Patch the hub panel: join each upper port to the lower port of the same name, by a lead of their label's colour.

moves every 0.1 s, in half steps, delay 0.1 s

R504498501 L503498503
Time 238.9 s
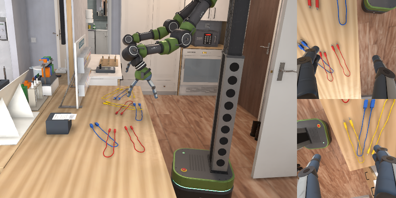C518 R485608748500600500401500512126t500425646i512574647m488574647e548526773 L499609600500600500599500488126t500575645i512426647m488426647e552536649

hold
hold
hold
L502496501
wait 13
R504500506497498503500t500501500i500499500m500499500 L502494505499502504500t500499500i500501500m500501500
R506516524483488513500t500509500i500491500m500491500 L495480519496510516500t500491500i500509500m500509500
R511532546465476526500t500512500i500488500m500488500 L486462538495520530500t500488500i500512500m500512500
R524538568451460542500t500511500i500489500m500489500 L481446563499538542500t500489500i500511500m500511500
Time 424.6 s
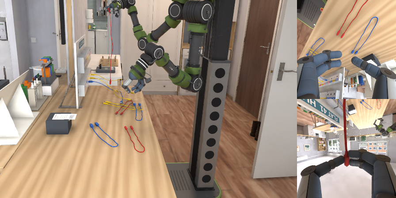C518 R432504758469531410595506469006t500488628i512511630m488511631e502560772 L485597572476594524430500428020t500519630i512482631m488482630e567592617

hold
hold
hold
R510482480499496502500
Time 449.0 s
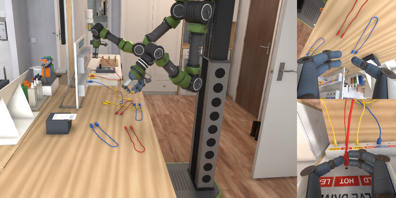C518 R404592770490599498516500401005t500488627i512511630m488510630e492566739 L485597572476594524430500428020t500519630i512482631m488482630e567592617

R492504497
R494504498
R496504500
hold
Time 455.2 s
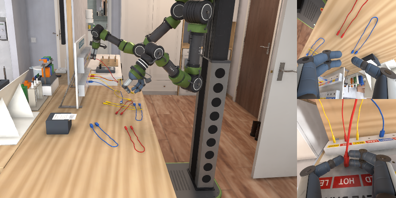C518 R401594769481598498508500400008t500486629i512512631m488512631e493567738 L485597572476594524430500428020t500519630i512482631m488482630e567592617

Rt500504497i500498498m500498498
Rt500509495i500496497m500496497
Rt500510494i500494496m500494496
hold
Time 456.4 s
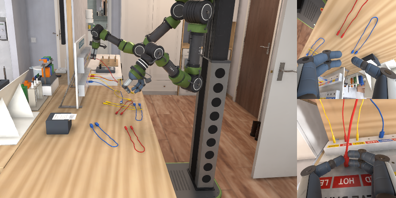C518 R401594769483598498510500401005t500488628i512510630m488510630e493567738 L485597572476594524430500428020t500519630i512482631m488482630e567592617

Rt500521483i500482489
R502496501500492496500
Rt500519485
hold
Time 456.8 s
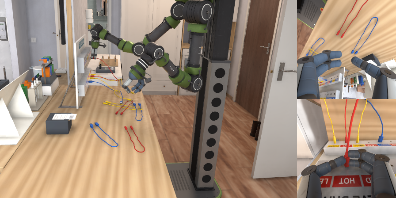C518 R401594770487599497519500402003t500490626i512510630m488510630e492566739 L485597572476594524430500428020t500519630i512482631m488482630e567592617

hold
hold
hold
hold
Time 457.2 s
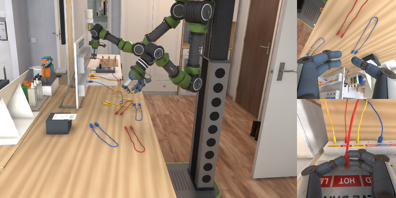C518 R401594770488599497519499402003t500490626i512510630m488510630e492566739 L485597572476594524430500428020t500519630i512482631m488482630e567592617

hold
R494498498
R487498499
R481498497
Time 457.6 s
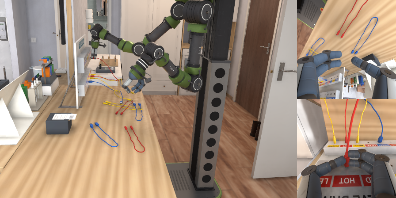C518 R401594770488599497519499402003t500490626i512510630m488510630e492566739 L485597572476594524430500428020t500519630i512482631m488482630e567592617

R476496497
hold
hold
R491500499
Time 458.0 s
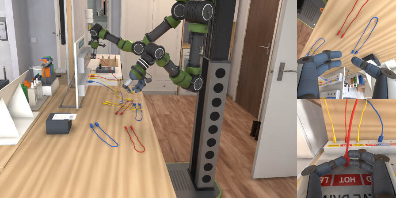C518 R400594770488599497519499402003t500491625i512511630m488511631e490564739 L486597572475594524430500428020t500519630i512482631m488482630e567592617

R500498500
R501498498
hold
hold
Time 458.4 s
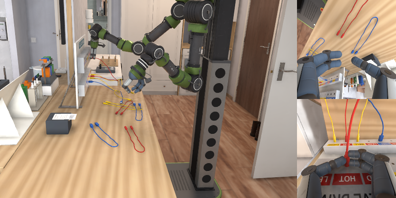C518 R399594770487599497519500402003t500491625i512511630m488511631e490564739 L485597572476594524430500428020t500519630i512482631m488482630e567592617

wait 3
Rt500516489i500484490m500483489
Rt500507496i500493495m500493494
Rt500495503i500504500m500504499
Rt500490504i500508500m500507500
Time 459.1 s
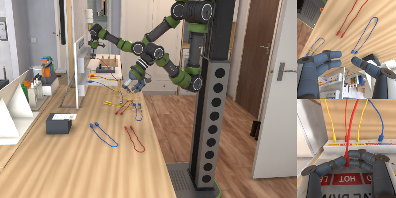C518 R399594770487599497519499402003t500490625i512511630m488511631e490564739 L485597572475594524430500428020t500519630i512482631m488482630e567592617

Rt500489504i500508500m500508500
Rt500491503
Rt500497501i500502501m500502501
Rt500501500
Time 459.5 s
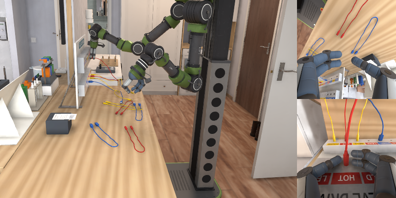C518 R398594770487599497519500402022t500480630i512519630m488518630e490564739 L485597572476594524430500428020t500519630i512482631m488482630e567592617

R513488501 L501500513
R528472504i500499500 L496502536500502500500
R553456506 L490506565500510500500
R579446506 L484508589498522499500
